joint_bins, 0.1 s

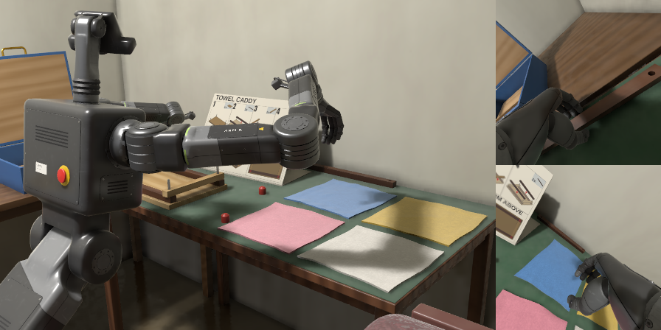R joints 103 61 -74 97 -109 80 -143, 580 -341 973, 0 0 -100, 100 -6 0, 39, tips 15 20 124, 21 74 125, 4 74 125, -13 74 122, -28 76 109. L joints 94 35 -96 51 57 -90 107, 652 429 778, 0 -1 -100, -6 -100 1, 35, tips 15 -22 125, 21 -72 125, 4 -71 125, -12 -73 121, -28 -75 109. Torso joints 182. Base. Camera -675 -1132 1349, 73 62 -29, 64 -77 -3

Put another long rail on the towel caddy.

128 128 128 128 128 128 128 104 128 128 128 128 128 128 128 128 128 128 128 128 128 128 128 128 128 128 128 128 128 128 71 128 126 128 128 130 128 128 130 128 128 130 128 128 130 128 128 128 128 128
